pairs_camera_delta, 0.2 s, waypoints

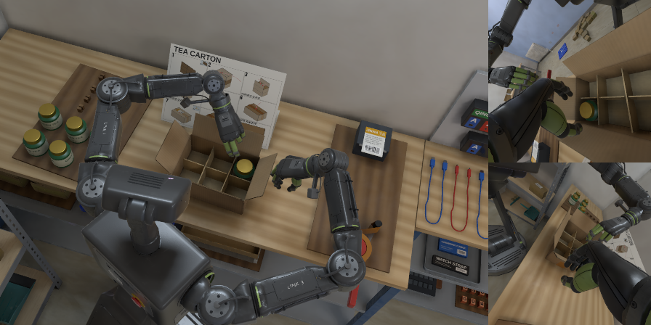R 123 72 1534, -7 52 85, -92 -37 14, 18, tips 15 30 125, 21 63 125, 4 63 125, -12 64 121, -28 66 109. L -41 -63 1644, 21 43 88, -24 -85 48, 62, tips 15 -8 124, 24 -86 125, 7 -85 125, -10 -41 60, -22 -40 55. Base. Camera 1582, 7 -52 -85

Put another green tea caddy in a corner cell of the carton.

R: position x=-1 y=-1 z=+0 rotation rx=+0.0 ry=+0.1 rz=-0.1 thumb thumb_x=+0 thumb_y=+0 thumb_z=+0 index index_x=+0 index_y=+0 index_z=+0 middle middle_x=+0 middle_y=+0 middle_z=+0 ring ring_x=+0 ring_y=+0 ring_z=+0 little little_x=+0 little_y=+1 little_z=+0 | L: position x=-115 y=-46 z=+6 rotation rx=-0.3 ry=-0.1 rz=+0.1 grip=+1 thumb thumb_x=+0 thumb_y=+0 thumb_z=+0 index index_x=+0 index_y=+0 index_z=+0 middle middle_x=+0 middle_y=+0 middle_z=-1 ring ring_x=+0 ring_y=+1 ring_z=+6 little little_x=+1 little_y=+1 little_z=+3 | base forward=+0 left=+0 turn_left=+0.0
